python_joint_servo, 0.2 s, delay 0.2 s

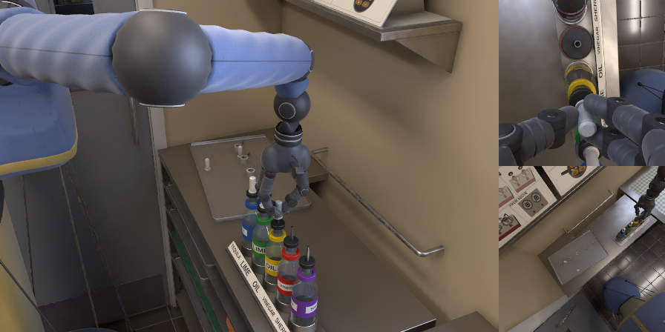R joints 120 67 -131 119 -73 7 -34, 595 -461 258, -5 6 -100, -99 13 5, 1, tips 0 -13 176, 15 11 178, -15 10 178. Torso joints 904. Base. Camera 197 -1327 919, 30 81 -50, 94 -35 0
arm.servo_j([2.091, 1.171, -2.284, 2.079, -1.270, 0.127, -0.588])
arm.gripper.move(0.001)
arm.move_thumb(0.000, -0.013, 0.176)
arm.move_index(0.015, 0.011, 0.178)
arm.move_middle(-0.015, 0.010, 0.178)
torso.move(0.904)
base.move(0.000, 0.000, 0.000)

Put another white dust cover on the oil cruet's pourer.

arm.servo_j([2.073, 1.172, -2.285, 2.076, -1.257, 0.114, -0.591])
arm.gripper.move(0.000)
arm.move_thumb(0.000, -0.006, 0.173)
arm.move_index(0.015, 0.006, 0.176)
arm.move_middle(-0.015, 0.003, 0.176)
